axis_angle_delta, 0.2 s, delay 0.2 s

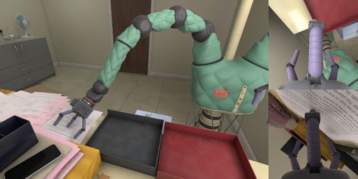R 582 -734 42, 71 -40 -58, -46 36 -81, 102. L 495 -5 228, 0 0 -100, 0 -100 0, 102. Camera 931 -309 498, -84 -25 -48, -29 96 0

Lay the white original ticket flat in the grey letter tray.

right position: -2.2 0.0 -0.2; rotation: -0.71 -0.66 -0.25 0.2; gripper: 10.2
left position: 0.0 0.0 0.0
